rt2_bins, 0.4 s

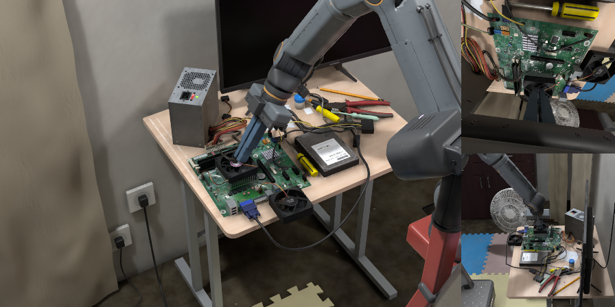R 653 180 77, 3 51 -86, -100 6 0, 4. Camera -564 814 1312, 67 -33 -67, -48 -88 -4

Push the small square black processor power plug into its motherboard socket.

0 127 129 129 111 130 128 251
